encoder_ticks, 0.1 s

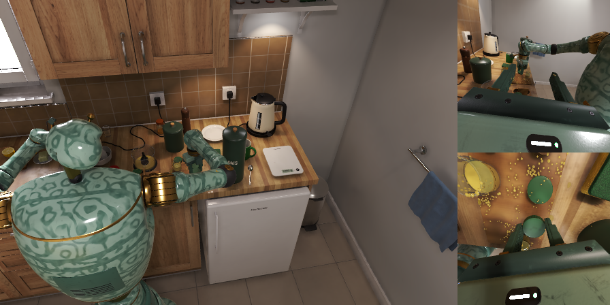R joints 46 56 -47 90 101 -112 -142, 460 -393 47, -1 -1 -100, 38 -92 0, 43. L joints 57 35 -49 83 -59 79 81, 484 64 298, -17 -98 1, -98 17 1, 70. Torso joints 424. Base. Camera -711 -297 1215, 73 -16 -67, -20 -98 2
2572,2680,1511,3073,3202,779,436,43,2696,2451,1493,2992,1382,2950,2967,70,424,0,0,2048

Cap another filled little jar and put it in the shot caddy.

2697,2660,1484,2977,3308,616,412,33,2697,2450,1492,2990,1381,2951,2966,70,424,0,0,2048
